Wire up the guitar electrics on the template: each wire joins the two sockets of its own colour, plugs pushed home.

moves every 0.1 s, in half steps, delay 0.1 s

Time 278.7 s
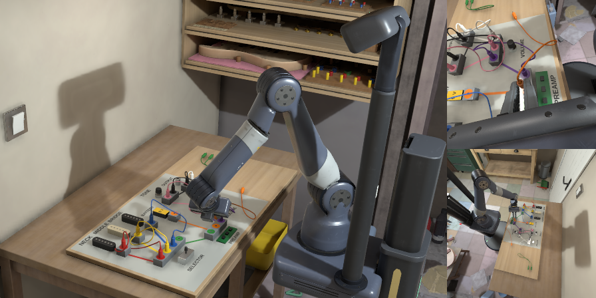C525 R506738642520571568596499473011e541626615

hold
hold
hold
R502504500498500500500
R502510498
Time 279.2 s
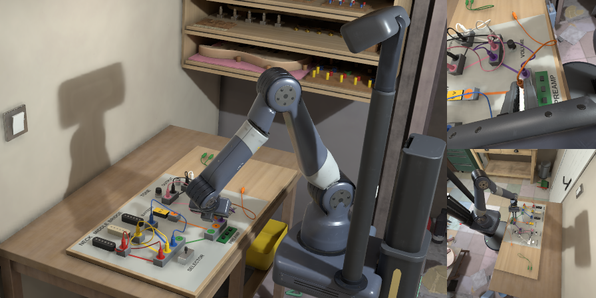C525 R506738642520571568596499473011e541626615

R502510500498500500500
R502508500
R502508500
R502508500
R502508502
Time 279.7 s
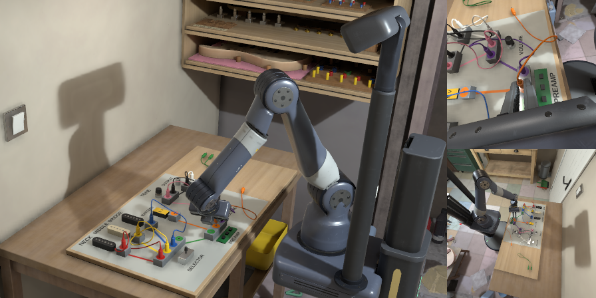C525 R507741642520571567596498473011e539627615

R502508502
hold
hold
hold
R502508502
R502514502
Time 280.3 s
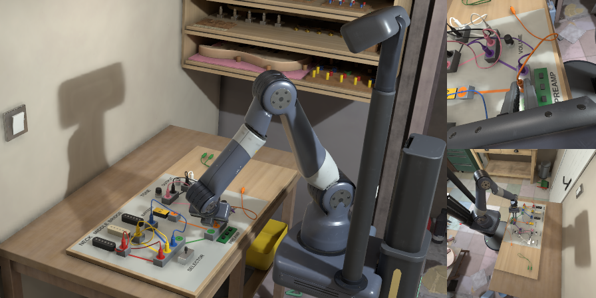C525 R507742642520571567596498473011e538628614

R502518502
R502520502
R502522502
R500522502
hold
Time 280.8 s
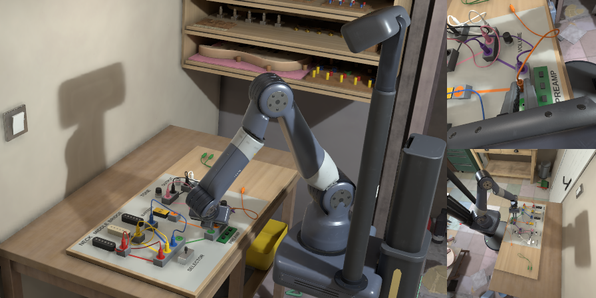C525 R507744642520570568596499473011e535629613

R500516502
R500510502
R500506502
R500502502
R500500502
